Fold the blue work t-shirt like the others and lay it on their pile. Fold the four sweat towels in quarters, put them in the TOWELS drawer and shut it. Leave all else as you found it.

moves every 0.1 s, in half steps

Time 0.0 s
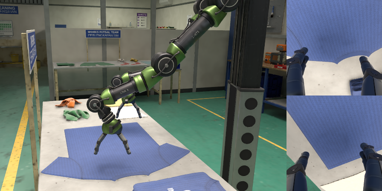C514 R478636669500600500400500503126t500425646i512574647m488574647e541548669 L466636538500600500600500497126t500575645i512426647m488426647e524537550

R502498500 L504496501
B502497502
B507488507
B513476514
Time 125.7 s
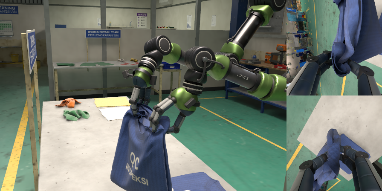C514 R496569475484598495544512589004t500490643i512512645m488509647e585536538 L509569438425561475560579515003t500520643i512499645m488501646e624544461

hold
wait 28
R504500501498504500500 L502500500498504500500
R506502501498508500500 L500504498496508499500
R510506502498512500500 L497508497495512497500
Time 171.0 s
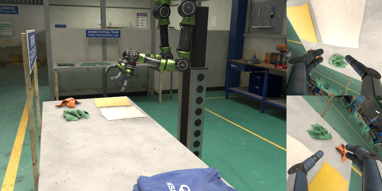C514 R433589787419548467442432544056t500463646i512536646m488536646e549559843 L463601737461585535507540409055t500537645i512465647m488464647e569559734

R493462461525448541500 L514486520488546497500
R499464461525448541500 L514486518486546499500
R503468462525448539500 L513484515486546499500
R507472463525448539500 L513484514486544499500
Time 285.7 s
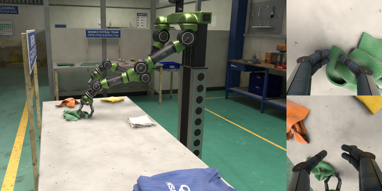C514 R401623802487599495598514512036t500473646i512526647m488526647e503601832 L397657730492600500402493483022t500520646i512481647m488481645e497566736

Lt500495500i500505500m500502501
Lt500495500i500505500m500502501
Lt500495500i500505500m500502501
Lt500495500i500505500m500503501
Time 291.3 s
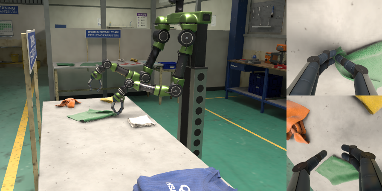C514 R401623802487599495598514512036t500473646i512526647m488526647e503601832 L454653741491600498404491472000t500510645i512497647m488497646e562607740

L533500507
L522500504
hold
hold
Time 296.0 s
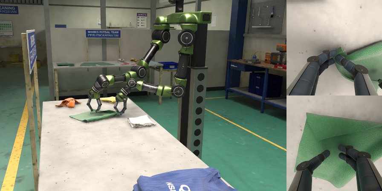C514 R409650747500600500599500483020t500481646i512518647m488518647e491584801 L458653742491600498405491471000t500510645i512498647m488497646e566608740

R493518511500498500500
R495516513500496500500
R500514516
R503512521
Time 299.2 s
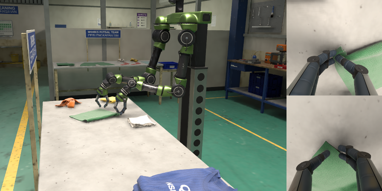C514 R419651784500600499600501505020t500481646i512518647m488518647e512603828 L458653742491600498405491471000t500510645i512498647m488497646e566608740

R503474513500492500500
R503474513
R501476511500494500500
R501476511
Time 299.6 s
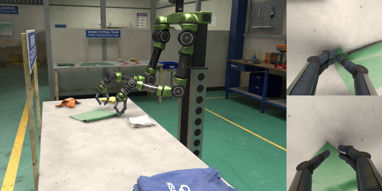C514 R419647786500600499600501509020t500481646i512518647m488518647e512604829 L458653742491600498405491471000t500510645i512498647m488497646e566608740

R502478509500494500500
R502480507
R501482504500496500500
R501486504
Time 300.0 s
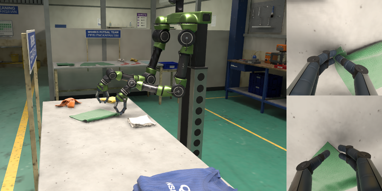C514 R419643787500600499599501512020t500481646i512518647m488518647e512604829 L458653742491600498405491471000t500510645i512498647m488497646e566608740

R499490502500498500500
R501494502
hold
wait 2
R500502494500498500500t500494500i500506500m500506500
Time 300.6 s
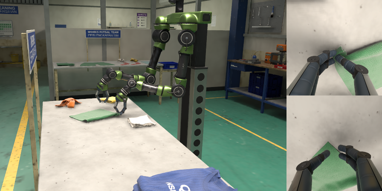C514 R419643787500600499599500512020t500481646i512518647m488518647e512604829 L458653742491600498405491471000t500510645i512498647m488497646e566608740

R497506489499494502500
R493512480499488504500
R490518475501484504500
R490524475498482506500
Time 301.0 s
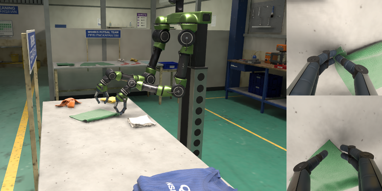C514 R418645784498600499598502518032t500475646i512523647m488524647e511603828 L458653742491600498405491471000t500510645i512498647m488497646e566608740

R491528477498482506500
R494530482498482506500
R497532487498482506500
R500536494
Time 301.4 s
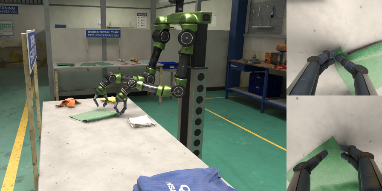C514 R416650781496600498596505528032t500475646i512524647m488524647e511603828 L458653742491600498405491471000t500510645i512498647m488497646e566608740

R501538498499492502500
R502536501
R502528501
R502518501
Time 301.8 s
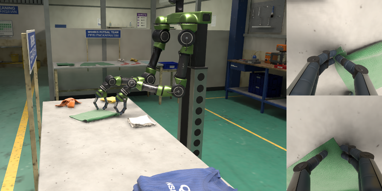C514 R416656780495600498595505532032t500475646i512524647m488524647e511603828 L458653742491600498405491471000t500510645i512498647m488497646e566608740

hold
hold
hold
R500506500t500504500i500495500m500498501
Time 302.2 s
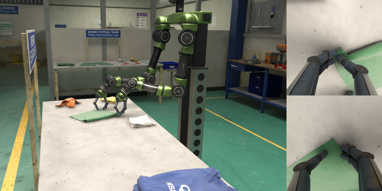C514 R416657780495600498595506532032t500475646i512524647m488523646e511603828 L459653742491600498405491471000t500510645i512498647m488497646e566608740

R498506499t500505500i500494500m500497501
R496504499t500505500
R494504498t500505500i500494500m500497501
R494504498t500505500i500494500m500497501
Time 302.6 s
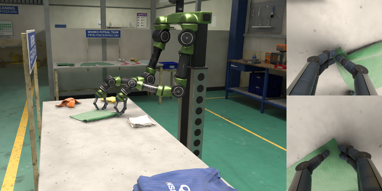C514 R415657780495600498595505532022t500480646i512518647m488520646e510603828 L458653742491600498405491471000t500510645i512498647m488497646e566608740

R494504498t500505500i500494500m500497501
R494504498t500505500i500494500m500497501
R494504500t500505500i500494500m500497501
R496504501t500505500i500494500m500496501
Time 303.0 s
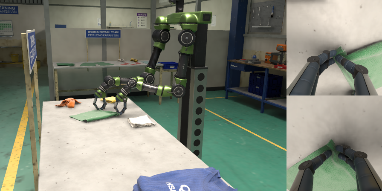C514 R414657779495600498595506532011t500486646i512511647m488516646e509602827 L458653742491600498405491471000t500510645i512498647m488497646e566608740

R496504501t500505500i500494500
Rt500505500i500494499m500496500
R498506501t500505500i500493499m500500501
R499506502t500506500i500492499m500501500
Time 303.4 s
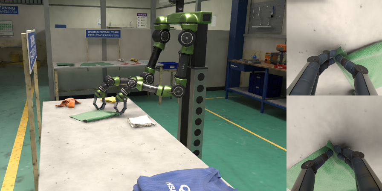C514 R413656779495600498595505532005t500489646i512508648m488515647e509602827 L458653742491600498405491471000t500510645i512498647m488497646e566608740

Rt500506498i500494498m500496499
Rt500516492i500485493m500487496
Rt500525485i500478488m500479492
Rt500528483i500475486m500477490
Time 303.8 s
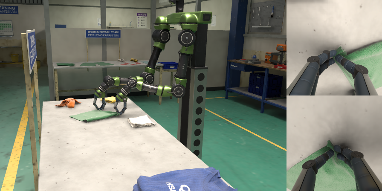C514 R413657779495600498595506532002t500491646i512507648m488513646e508602827 L458653742491600498405491471000t500510645i512498647m488497646e566608740

Rt500527484
Rm500481491
Rt500526484
hold
R501500502 L503496497
R501494502499502502500 L501492496498498499500
R503484503499504504500 L500484494
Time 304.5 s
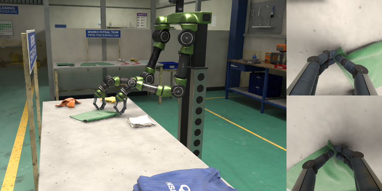C514 R413656779495600498595506531000t500492646i512507648m488511646e509602827 L458652741491600497405491471000t500510645i512498647m488497646e565608740

R503474503499506504500 L496478493499496502500
R503464503499506504500 L494470490
R503456503499508504500m500482492 L492464490499496504500
R503450503497510505500 L490460489499496504500
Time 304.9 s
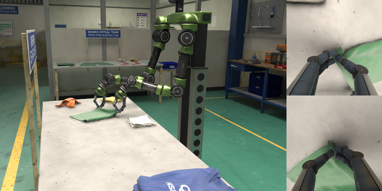C514 R413650779492600497596508527000t500492646i512507648m488510645e510603828 L457647740490599497406490469000t500510645i512498647m488497646e564608740

R503444503496510507500 L487454488499494504500
R504440501496510507500 L483448485499494504500
R504434501498510508500 L482444483499494504500
R504432501496512507500 L480440480498494506500
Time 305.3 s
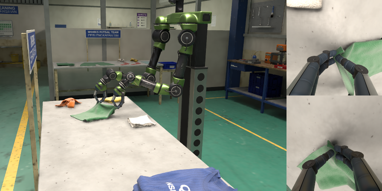C514 R414640780488599495597513521000t500492646i512507648m488510645e512603828 L453639737488599496407487466000t500510645i512498647m488497646e561607740

R503430503496512509500 L478436480497494510500
R503428503493510511500 L478436480497494512500
R502426501495510511500 L476432479496496514500
R502426501495510511500 L473430478496496514500
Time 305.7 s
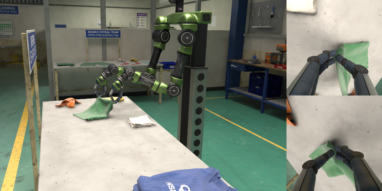C514 R414628780481598493597520515000t500492646i512507648m488510645e512603828 L449628734481598494409480463000t500510645i512498647m488497646e557606740

R500426500493510513500 L471428478496496514500
R500426500493508513500 L471428476496494514500
R498426499493508513500 L471426478496494514500
R500424500495510513500 L473428478495496513500
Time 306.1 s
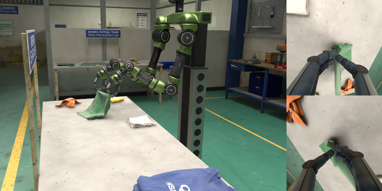C514 R413615780473596490596527509000t500492646i512507648m488510645e512603827 L443615730474596492412473461000t500510645i512498647m488497646e552605740

R500426500495510513500 L474428481494496515500
R502426501493508513500 L477428484496496515500
R504428501493506513500 L481428485496496515500
R504428501493506513500 L483430487496496515500
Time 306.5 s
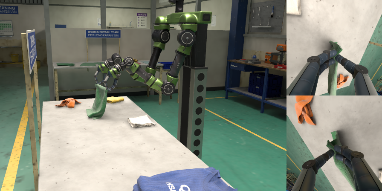C514 R413602779466593487594535503000t500492646i512507648m488510645e511603826 L439603727465593489416464460000t500510645i512498647m488497646e547604740

R505430503494506515500 L485430488496498515500
R505432503494506515500 L487432488496498515500
R508434502492504514500 L486434490496498515500
R506438502493504513500 L488438491496496514500
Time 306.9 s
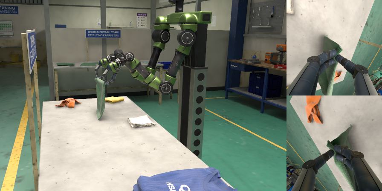C514 R413591779457589485590543498000t500492646i512507648m488510645e510602825 L436591725457589486420456460000t500510645i512498647m488497646e543602739

R506444502493504511500 L489444493497498512500
R506450502496504509500 L493448494497498512500
R506456502496504509500 L495456495496498509500
R506462502498504508500 L497462495496498509500
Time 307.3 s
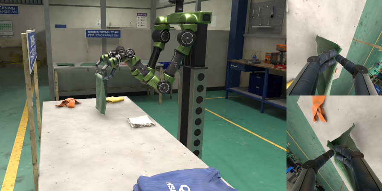C514 R414582779452586483588548495000t500492646i512507648m488510645e509602823 L434583724452586484423450460000t500510645i512498647m488497646e539601740

R506470502498502508500 L497468497498498508500
R505478503 L499476498
R503488503
hold
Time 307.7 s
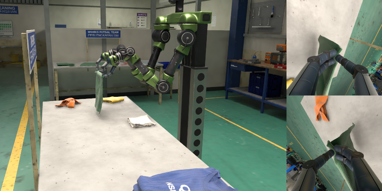C514 R414579779450585482586550494000t500492646i512507648m488510645e509601823 L433579723450585483425448459000t500510645i512498647m488497646e537600740

R501498502500502500500
hold
R501500502
R501500502500500500500
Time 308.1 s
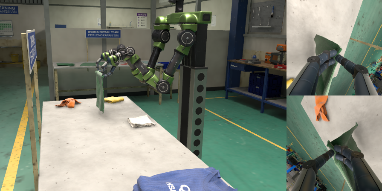C514 R414579779450585482586550493000t500492646i512507648m488510645e508601823 L433579723450585483425448459000t500510645i512498647m488497646e537600740

hold
hold
hold
hold
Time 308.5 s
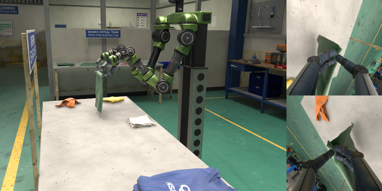C514 R414579779450584482586550493000t500492646i512507648m488510645e508601823 L433579723450585483425448459000t500510645i512498647m488497646e537600740

hold
hold
hold
hold
